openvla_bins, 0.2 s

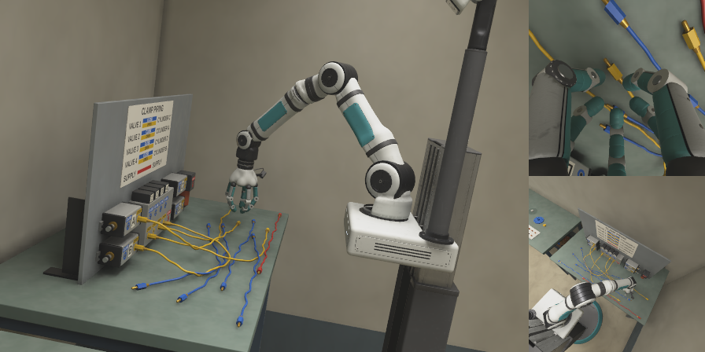R -90 114 1995, -14 96 23, -15 21 -97, 39, tips 0 -35 146, 24 -8 147, 14 19 147, -15 19 147, -23 -8 147. Base. Camera 565, 15 -97 -19

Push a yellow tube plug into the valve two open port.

126 142 129 128 129 128 63 128 128 128 128 128 128 128 128 128 128 128 128 128 128 128 128 128 128
